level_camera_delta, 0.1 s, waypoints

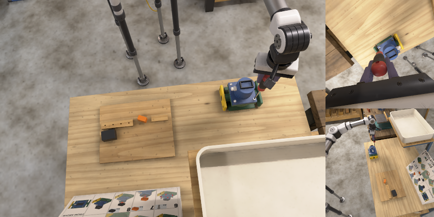R 271 760 358, 2 100 -1, -97 2 24, 31. Base. Camera 995, -9 94 33, 100 9 0

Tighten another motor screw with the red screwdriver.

R500503500501590502490 B500500500
